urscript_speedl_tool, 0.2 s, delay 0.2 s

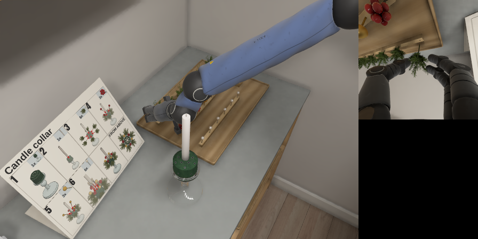R -79 804 808, -34 64 69, -90 -1 -44, 39, tips 0 -30 176, 15 33 178, -15 30 178. Base. Camera 898, 0 73 68, 100 0 0

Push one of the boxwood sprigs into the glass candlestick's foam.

speedl(in_tool([-0.004, 0.000, -0.002, 0.00, 0.00, 0.00]), a=5)
rq_move(214)
set_thumb([0.000, 0.000, 0.000])
set_index([0.000, 0.000, 0.000])
set_middle([0.000, 0.000, 0.000])
set_base([0.000, 0.000, 0.00])
